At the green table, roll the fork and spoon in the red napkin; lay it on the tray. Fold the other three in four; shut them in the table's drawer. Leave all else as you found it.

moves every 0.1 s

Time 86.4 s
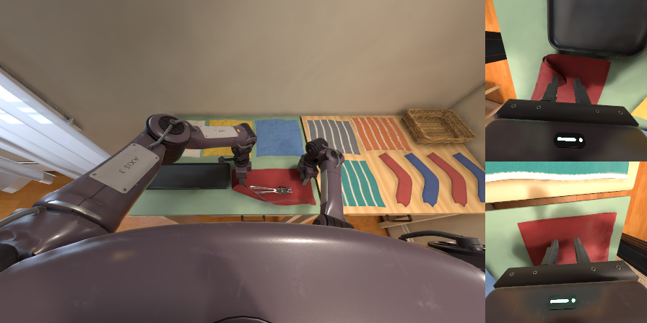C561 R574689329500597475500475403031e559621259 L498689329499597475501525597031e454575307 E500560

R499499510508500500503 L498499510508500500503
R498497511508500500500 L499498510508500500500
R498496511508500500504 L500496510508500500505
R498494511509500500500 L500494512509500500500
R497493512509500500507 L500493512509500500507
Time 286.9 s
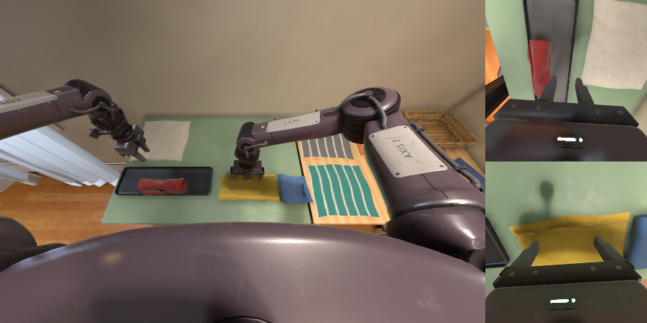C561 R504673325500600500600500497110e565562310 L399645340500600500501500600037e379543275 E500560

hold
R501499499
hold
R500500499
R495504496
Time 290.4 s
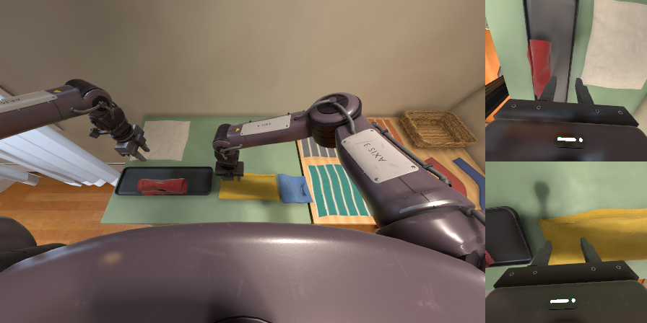C561 R486673323500600500600500497057e549565310 L399645340500600500501500600037e379543275 E500560

R479505482500500500489
R483505484500500499500
R488503489
R495501494
hold
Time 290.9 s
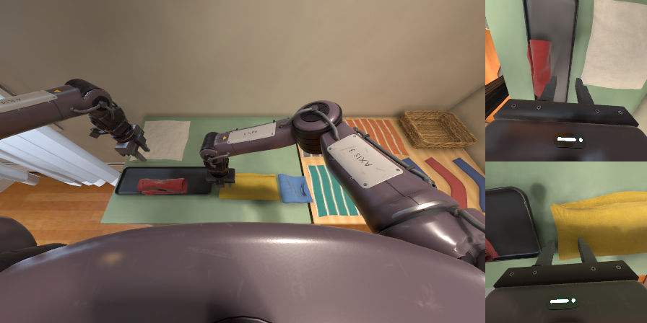C561 R479675318501600500600499497046e541568308 L399645340500600500501500600037e379543275 E500560

hold
hold
R500504499
R500509499
R500511499
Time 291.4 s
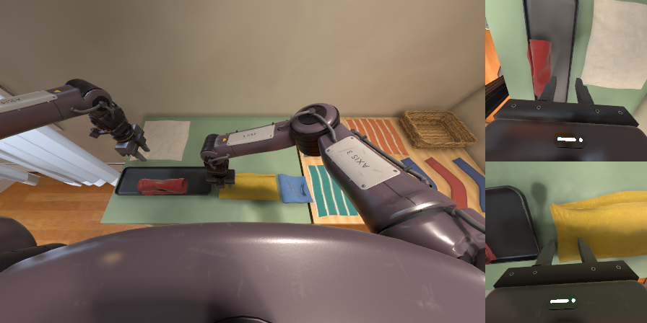C561 R478678318501600500600499497046e540569307 L399645340500600500501500600037e379543275 E500560

R500512499
R500510499
R501507499
R501504499e499507497
R501502499500500500492e501508497
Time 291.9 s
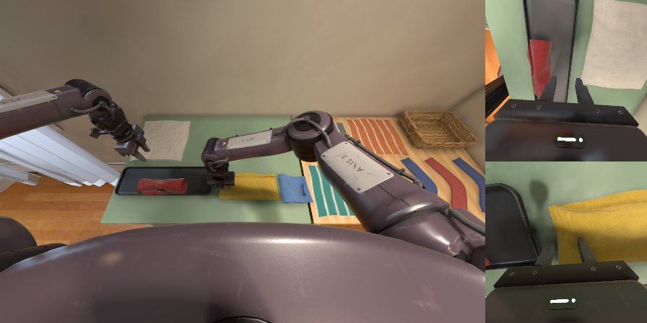C561 R478682318501600500600499497046e539573306 L399645340500600500501500600037e379543276 E500560

R503502499
R505502499500500500485
R506502499
R507502499500500501477
R505502498
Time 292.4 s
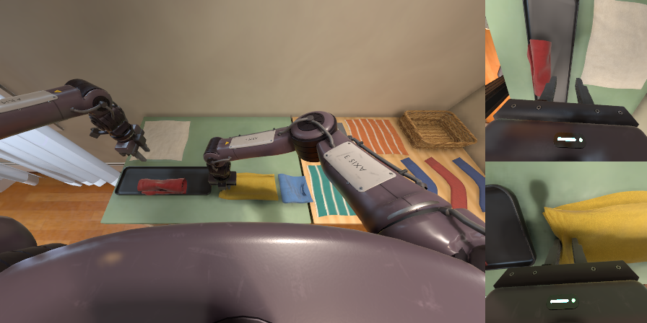C561 R480682318501600500600499497022e541573306 L399645340500600500501500600037e379543276 E500560

R504502498
R504502498500500500500
hold
hold
R505502499500500500493
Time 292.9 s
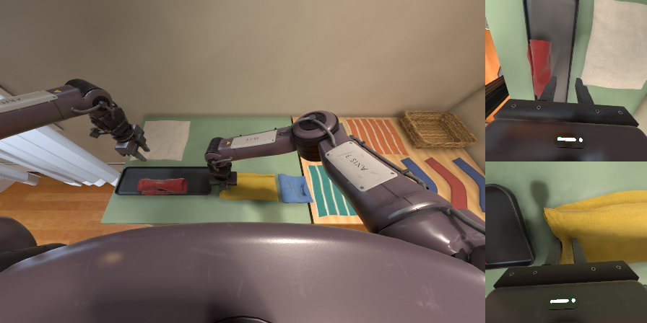C561 R480682318501600500600499497022e542573306 L399645340500600500501500600037e379543276 E500560

R506502499500500500490
R507502499500500500490
R507502499500500500490
R506502499
R504502499500500500494
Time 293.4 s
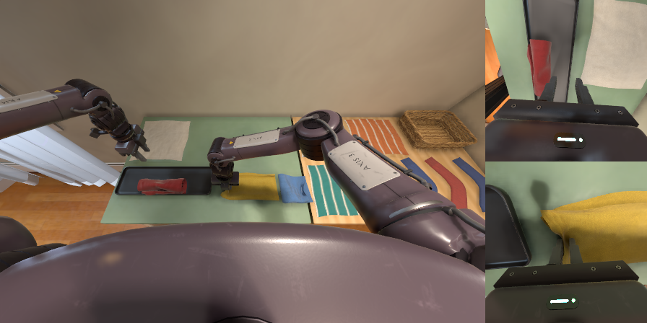C561 R482682318501600500600499498012e544573307 L399645340500600500501500600037e379543276 E500560

R504502499500500500494
R505501499500500500494
R508498499500500501500
R511493499
R516484499501500502500
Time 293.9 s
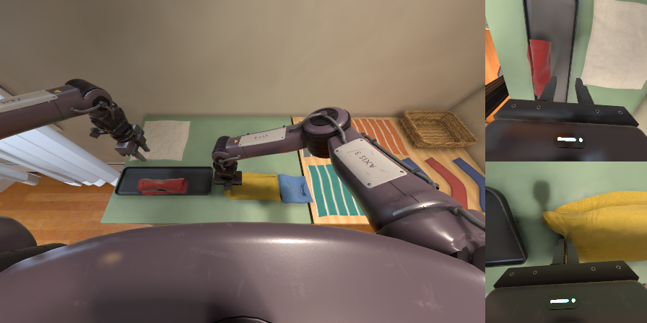C561 R486680318500600501600500498004e547572308 L399645340500600500501500600037e379543275 E500560

R520478499502500503500
R522477499502500503500
R522477498502499504495
R522478499502499505500
R522479500502500505500
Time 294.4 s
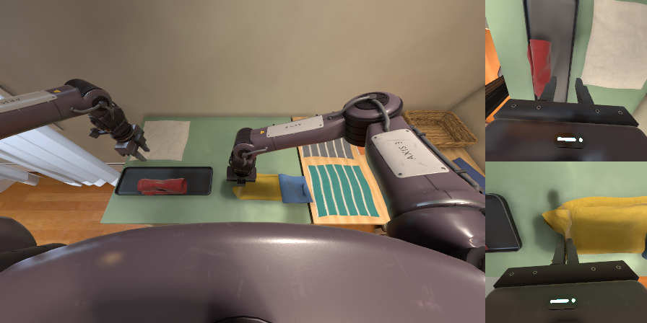C561 R498668317492600505600508499003e566564309 L399645340500600500501500600037e379543275 E500560

R522480500502500506500
R522481500502500506500
R518485499501500505500
R512489498500500504500
R506494499
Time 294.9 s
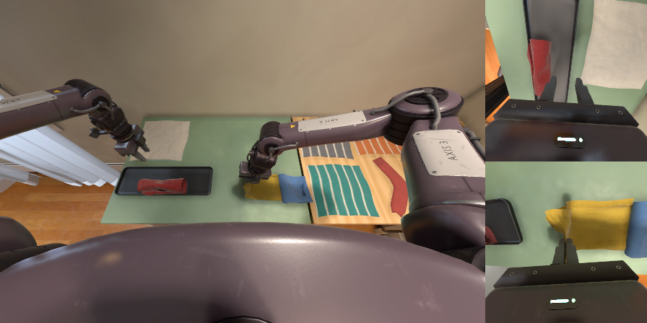C561 R506659318483598507598518499003e584558306 L398645340500600500501500600037e378543275 E500560

hold
hold
hold
hold
hold
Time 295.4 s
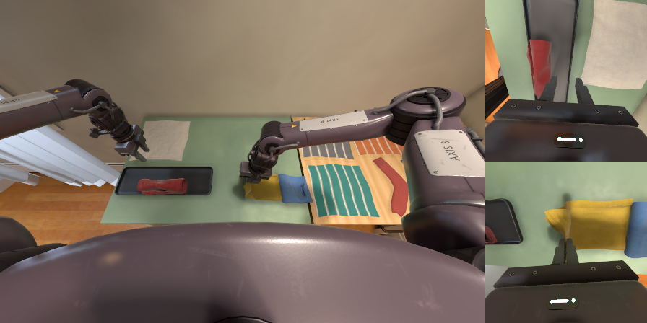C561 R506659318483598507598517499003e585558305 L399645340500600500501500600037e378543275 E500560

hold
R501500499
hold
R501500499
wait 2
R507503499501500504500
R513507499501500507500e523502489
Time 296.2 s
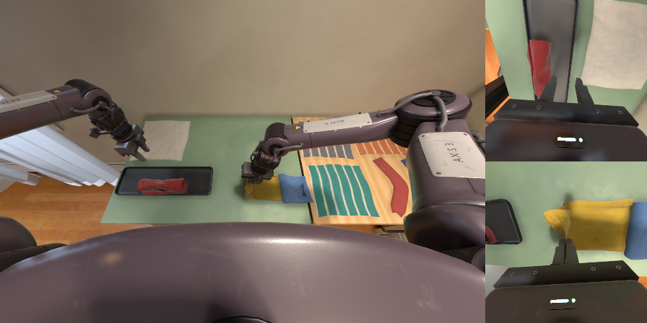C561 R509661317480598508598521499003e588558304 L399645340500600500501500600037e379543275 E500560

R520512499502500511500e533504481
R525515500502500514500e542509472
R527517499502500515500e541511468
R526517499502500515500
R524517500503500513500
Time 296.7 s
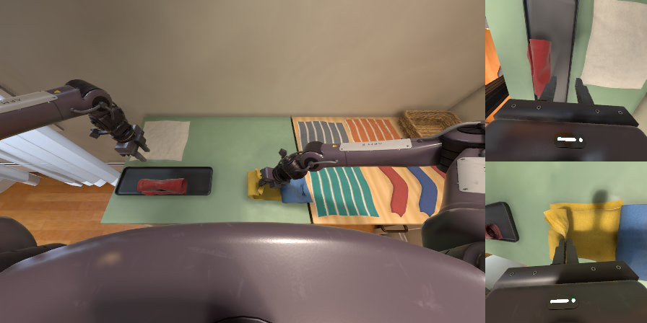C561 R521670318456589511590545500003e607563289 L398645340500600500501500600037e378543276 E500560

R523517500503500512500
R522517499502501512500
R521517499502501511500
R517513499501501508500
R511508500501500505500
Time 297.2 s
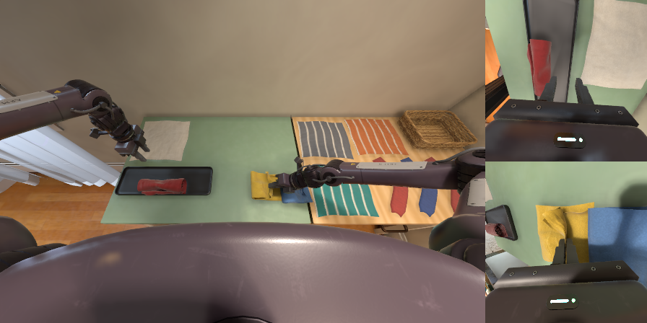C561 R532679318440579514580560501003e615567278 L398645340500600500501500600037e378543276 E500560

R505504500501500503500
hold
hold
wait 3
R500499499
R499499499
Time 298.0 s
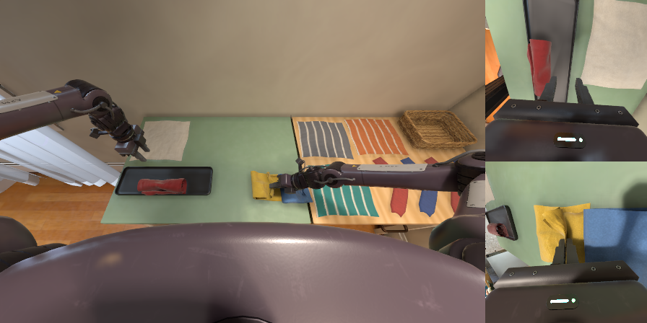C561 R532679318439578515579562501003e615568277 L398645340500600500501500600037e378543276 E500560

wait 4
R500499499500500500510
R501499499500500500507
hold
hold
hold
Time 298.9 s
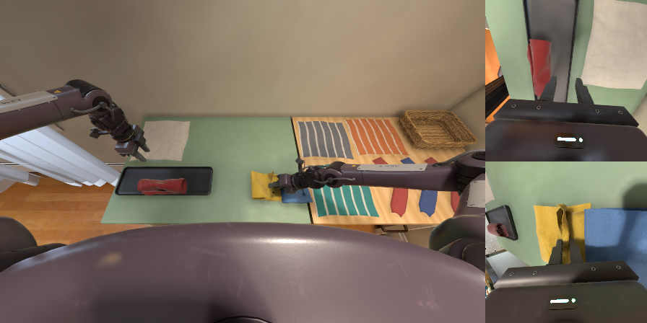C561 R532679318439578515579562501013e615568277 L398645340500600500501500600037e378543276 E500560

hold
R500500500500500500497
hold
R500499499500500500514
R501499499
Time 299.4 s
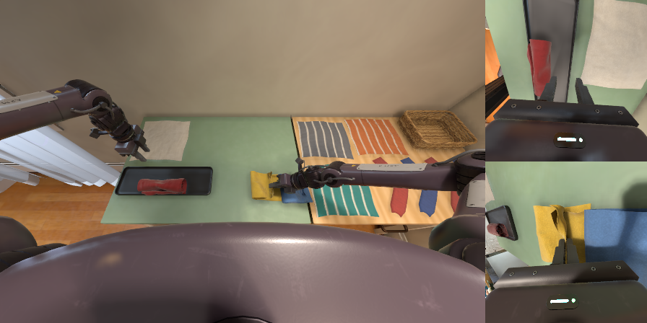C561 R532679318439578515579562501004e615568278 L398645340500600500501500600037e378543276 E500560

hold
R501500499
hold
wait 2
R501500499
R503499499
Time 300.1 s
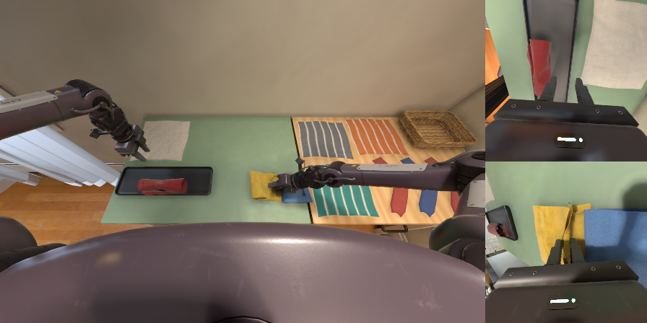C561 R532679318439578515579562501018e615568277 L398645340500600500501500600037e378543276 E500560

R505499499
R508498499
R511496499
R512495499
R512494499
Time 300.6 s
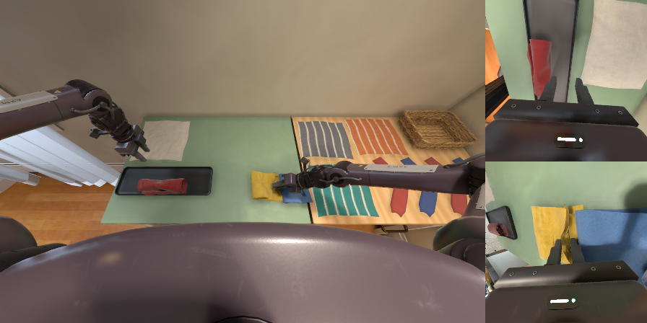C561 R538678318439578515579561501018e618566275 L398645340500600500501500600037e378543276 E500560

R511494499
R508494499e505499492
R506492499499500499500
R504490499498501497500
R502487500498503494500
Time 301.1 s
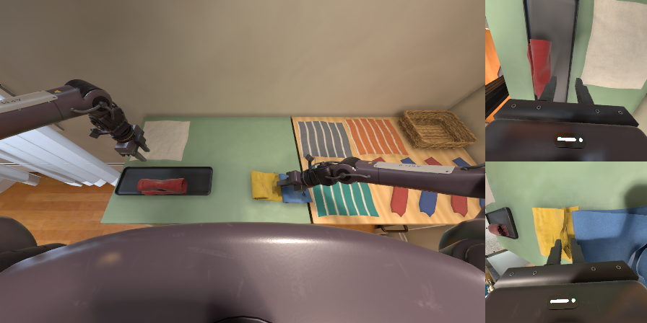C561 R541673318442580514581559499018e620564271 L398645340500600500501500600037e378543276 E500560

R502484499496504491500
R503482499495505489500
R503483499495505488500
R502486500496504490500
R502489500497503492500
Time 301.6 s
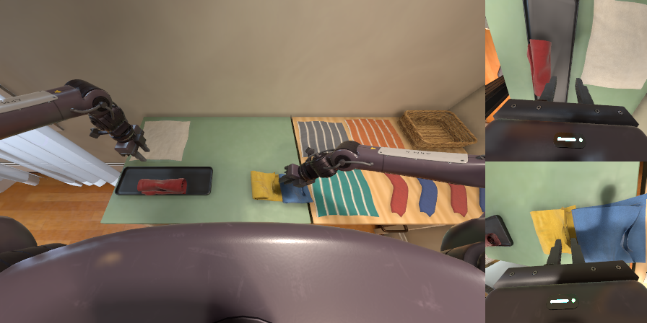C561 R543665318460591511590542487018e621559273 L398645340500600500501500600037e378543276 E500560

R502493499498502495500
hold
hold
hold
R497501499500500498500
R493503499500499495500
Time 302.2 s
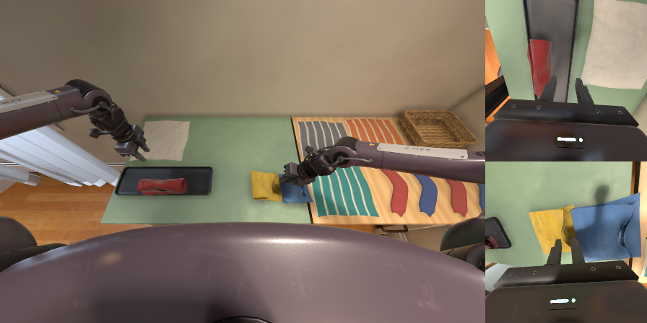C561 R542664318464593511592537485018e619558275 L398645340500600500501500600037e378543276 E500560

R488505500499497490500
R483507500497497487500
R480509500497497485500
R479510499497496484497e452504544
R480510499497496484500
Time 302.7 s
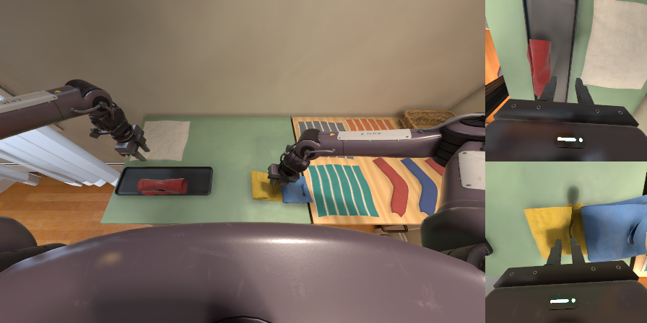C561 R533669318487599504599513490018e602560294 L398645340500600500501500600037e378543276 E500560

R482510499497496485500
R486510498497497488500
R490510498498497491500
R495512499500497495500
R498513499500498497500
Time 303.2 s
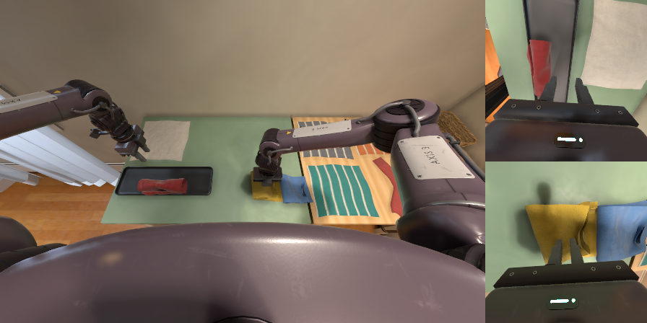C561 R526675318508600500600493496015e582565305 L399645340500600500501500600037e379543275 E500560

R499514499500498498500
R499514499
R499512499500499500500
R500508499500499499509
R503503499
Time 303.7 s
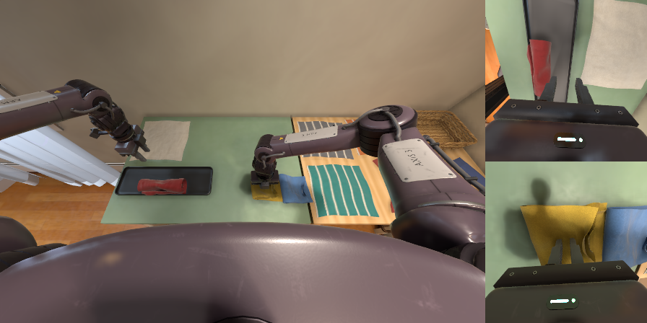C561 R525682318510599500599490499015e577569306 L399645340500600500501500600037e378543275 E500560

R505500499500500500519
R507501499
R507500499500500500527
R506501499
R506501499500500500509
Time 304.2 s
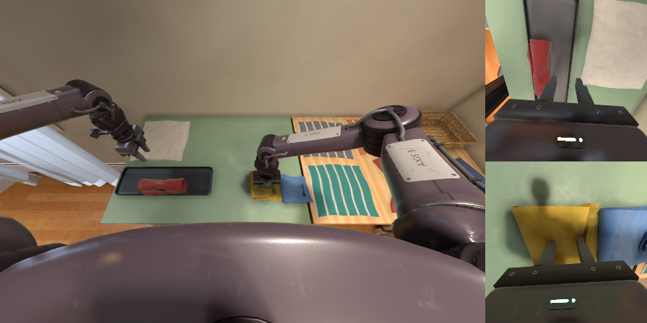C561 R527682319510600500600490499042e579568306 L399645340500600500501500600037e378543276 E500560

R507501499
R506501499500500500509
R508500499
R506501499
R505501499
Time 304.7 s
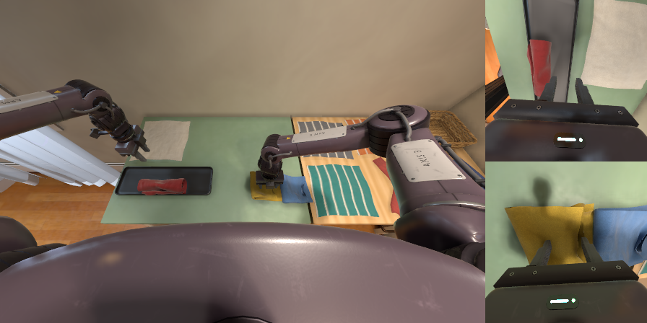C561 R530681318509600500600491499060e581568305 L399645340500600500501500600037e378543276 E500560

hold
R503502499500500502500
R503503499500500505500
R503503499500500506500
R502502499500500506500
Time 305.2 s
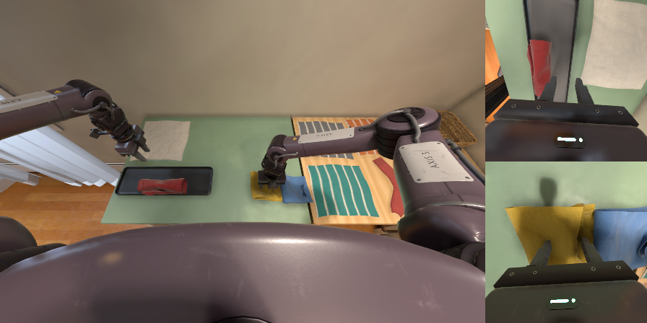C561 R530682318503600500600497499060e586568303 L399645340500600500501500600037e379543276 E500560

hold
R501500499
R501493499
R501485499
R501481499
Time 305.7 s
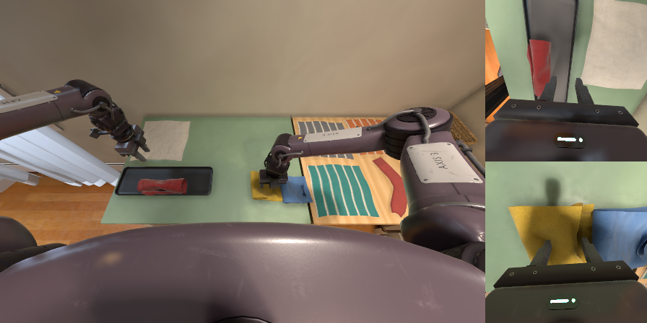C561 R531679318500600500600500499060e589566302 L399645340500600500501500600037e378543275 E500560

R501480499e504488501
R501480499e504487501
R500482499e503489501
R500489499
hold
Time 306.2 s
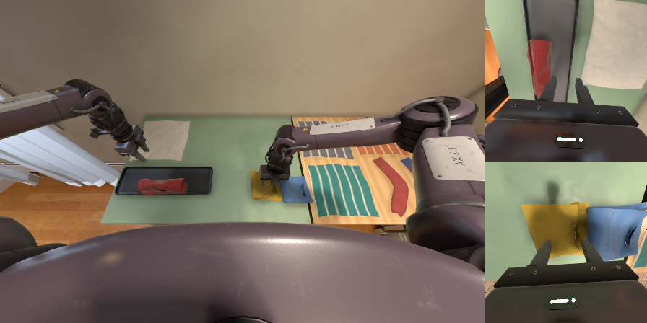C561 R530670318500600500600500499060e591560302 L398645340500600500501500600037e378543275 E500560

hold
hold
R501500499
hold
R502500499
hold
R501500499
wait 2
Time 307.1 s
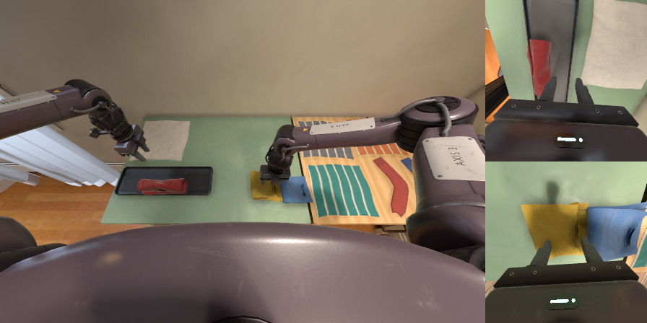C561 R531670318500600500600500499060e591560302 L398645340500600500501500600037e378543275 E500560

hold
B506506503
B515515507
B525526511
R496501503500500500500 B533534515
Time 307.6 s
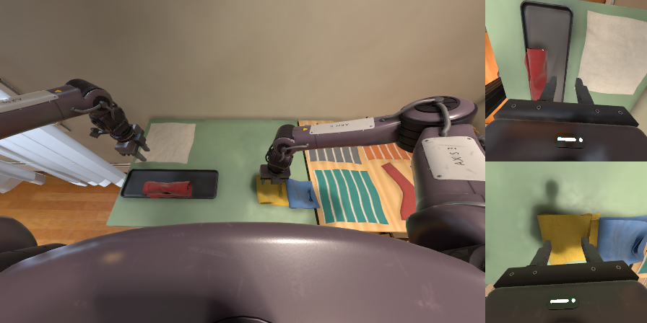C560 R530670320499600500600501499060e591560301 L398644341500600501501499600037e379543276 E500560

R496500502 B538540517
B539541518
B537539517
B533534515
B526527512
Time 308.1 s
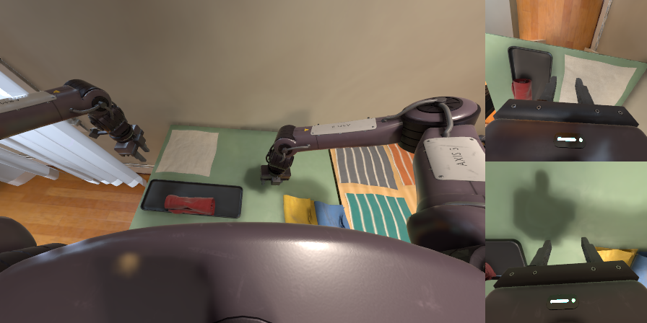C561 R531670318500600500600500499060e595560299 L399645339501600500501500600037e381543273 E500560

B517518508
B507508504
hold
hold
hold
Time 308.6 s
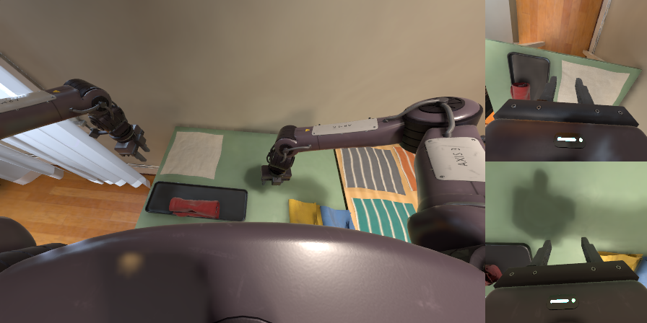C560 R531670318499600500600501499060e591560302 L399644340500600501501499600037e377543276 E500560

hold
hold
hold
hold
hold
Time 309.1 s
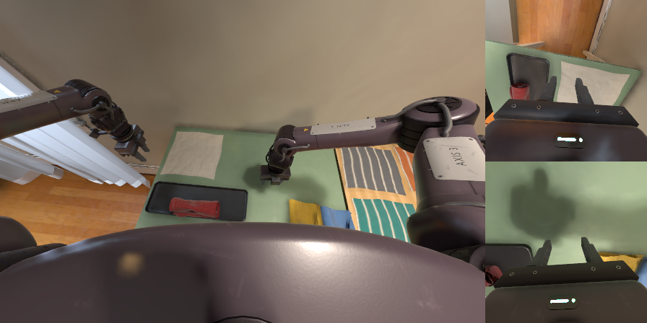C561 R531670318500600500600500499060e592560301 L399645339500600500501500600037e379543275 E500560

hold
R499499499500501500500 L501499499
R496499500500503500496 L501501499
R493499501500505501500 L501503499
R491499502500506501494 L502503499500501500500
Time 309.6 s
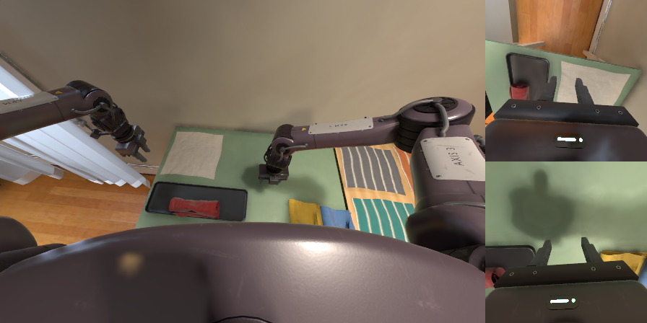C561 R528670319499600500600501494058e590561302 L399646340500600500501500600037e378543276 E500560

R488499502500509501500 L503503498
R485498502500511501500 L503505498
R483498502500512501500 L503506498500501500500
R481498503500513501495 L503507499
R478497504500515501500 L503507499500501500500
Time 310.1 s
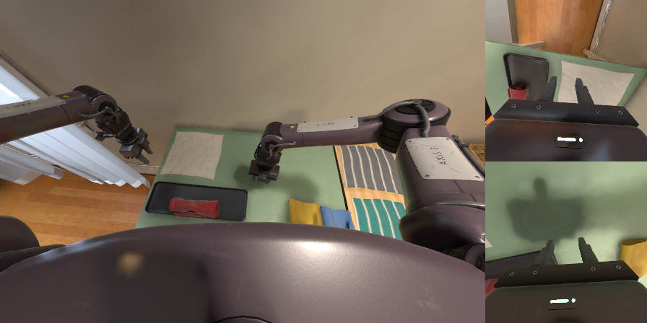C561 R518669321497600500596503471049e584564304 L400650340501600500503500600037e379544277 E500560

R478498504500516501500 L503508498500502500500
R477498504500516501500 L504508498
R476497504500516502496 L504508499
R476498503499516502500 L504508499500501500500
R477498504499516501500 L504508498
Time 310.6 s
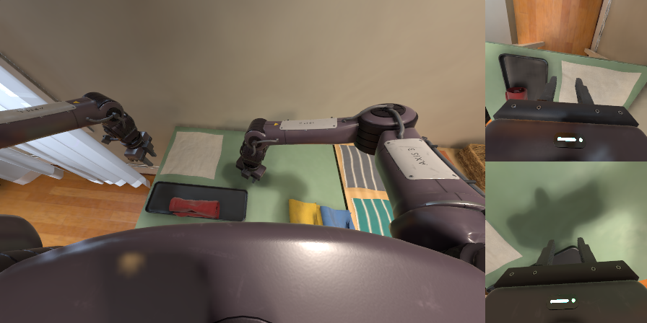C561 R505668324495600500582504443045e575568307 L402655339501600500506500600037e380546279 E500560

R477498504499516501500 L503508499501501500500
R477498503500516501496 L503509499
R479498503500515501500 L503508498500501501500
R481499503499514501500 L503507498
R480500503499514501500 L503508499500501500500
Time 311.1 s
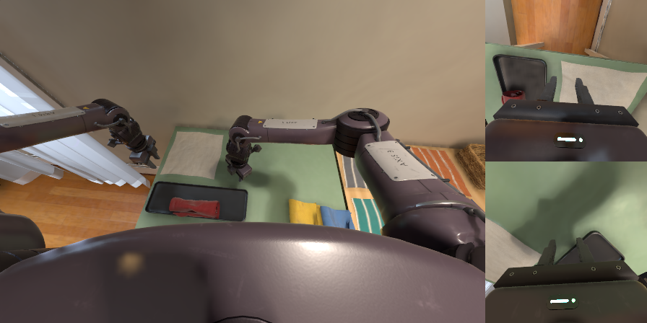C561 R493668326493600500561504421041e565572308 L403660339500600500507500600037e381548280 E500560

R480501503500514501500e479503501 L503508499
R479502503500514501500 L502508499501501500500
R478502503499515501497 L502509498
R477503503499516501497 L503510498500501500500
R477505503499516501500 L503510499
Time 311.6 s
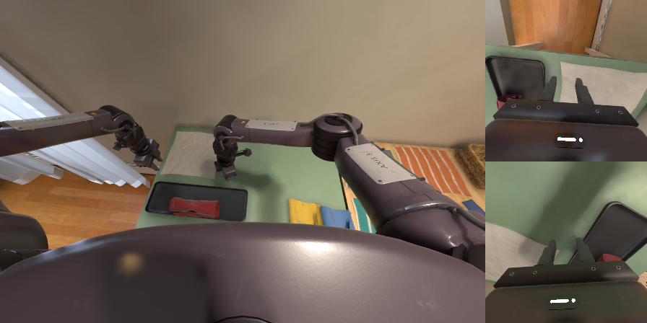C561 R480669329492600501536504407041e553575307 L404666339500600500509499600037e383551282 E500560

R477506503499516501500 L503510498500501500500
R477505503500516501500 L503510498
R478505503500516501500 L503509499
R479506502499515502500 L502509499501501500500
R481505502499513501500 L502508499
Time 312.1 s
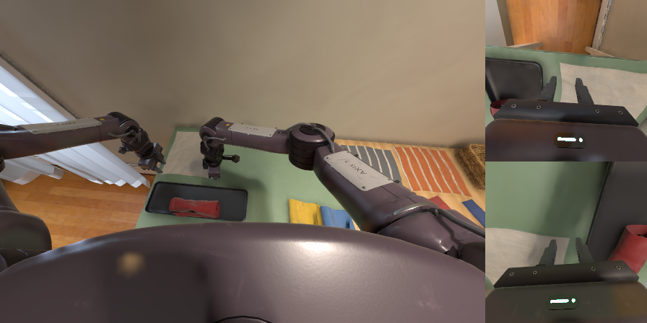C561 R467673331490600501506502400038e540579303 L405672339501600501510499599037e384553284 E500560

R484505502500512501500 L502507498
R486503502500510501500 L502506499
R489503501499508501500 L502505498
R493502500500506500500 L502503499
R497501500500504500500 L501501499
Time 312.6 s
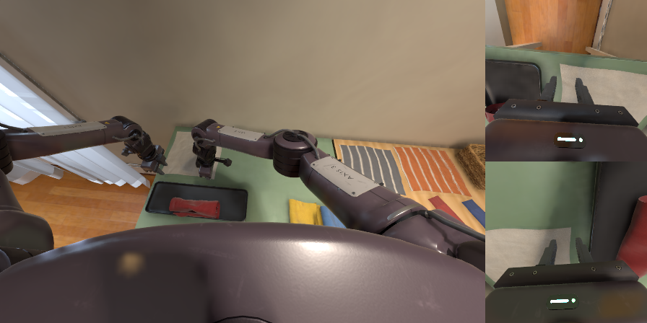C561 R460675332490600502490501401038e530580300 L405675339501600501511499599037e385555285 E500560

R499499499
hold
hold
hold
L501499499
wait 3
R501502499501500503500 L501503499
R501506499501500505500 L500508499
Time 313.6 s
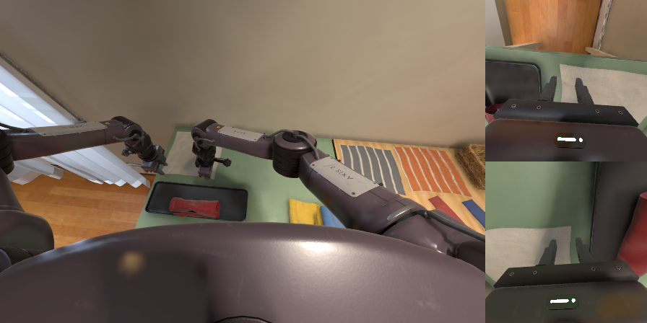C561 R460676332488599502489501401038e531581300 L406676339501600501511499599037e386556285 E500560

R501510498501500505500 L500511499
R501511498501500505500 L500512499
R501509499500500504500 L500509498
R501506499 L500506498
R500504498 L501504499
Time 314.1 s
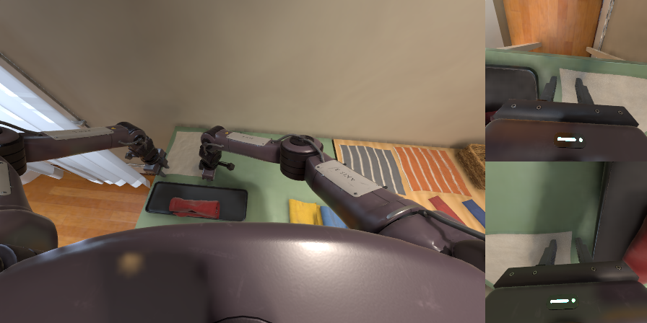C561 R460681332481598503489501401038e535585299 L405682338501600501511499599037e387559286 E500560

R501503499501500500493 L501502499500501500493
R501501500 L501501500
R502501501500500500487 L501501501500500500487
R502501502 L501501502
R502501502499500500494 L501501501499500500494
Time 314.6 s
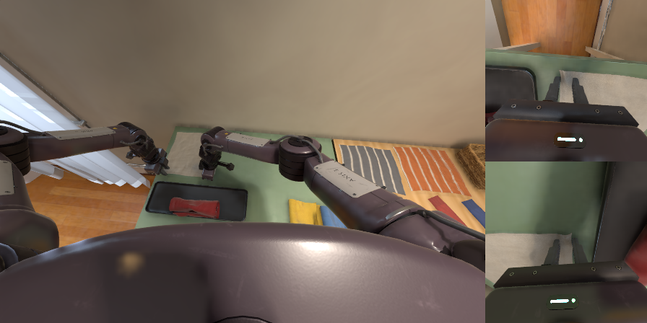C561 R459682333481598504489502401024e534585299 L405682340501600502511498599024e388560288 E500560

R502501503 L501501502
R502501502500500500497 L501501501
hold
hold
hold
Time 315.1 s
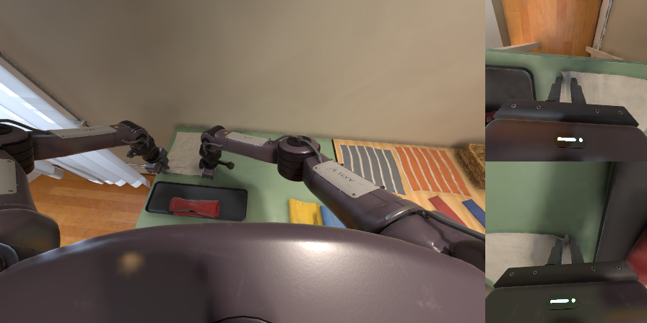C560 R459682335481598503489501401016e533585299 L405682341501600501511499599018e389560289 E500560

R502501501500500500497 L500501501500500500495
R503501503500500500492 L501501502500500500491
R503501503 L501501503
R502501502500500500495 L501501502500500500491
R502501502 L501501502500500500494
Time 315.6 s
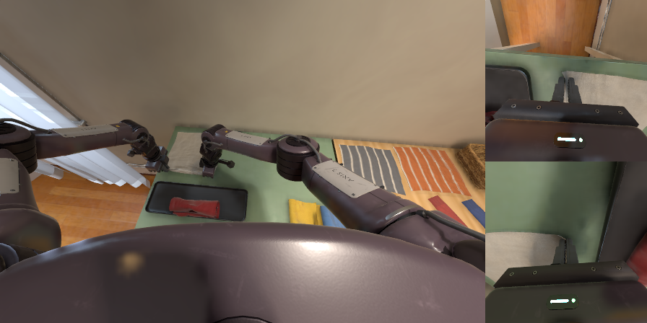C561 R459682336481598503489501401002e532584299 L405682342501600501511499599004e389560289 E500560

R502502502 L501501501
L501501501500500500495
R503501500
R503496500501501499500 L501496500501500500500
R502489501502501499500 L501489501502500500500
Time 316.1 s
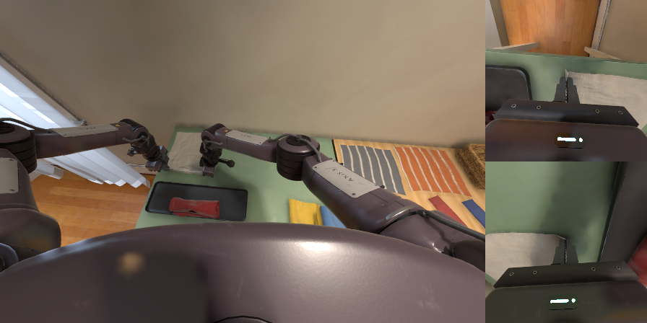C561 R460681337481598504489502401002e533584299 L405682343501600502511498599002e390560289 E500560

R501481501503500500500 L501480501504500500500
R502476500504500500500 L502475500505500500500
R503478499504501499500 L502477500504500499500
R502485499503501499500e502492504 L501484500503500499500
R501492501e499494502 L501492500
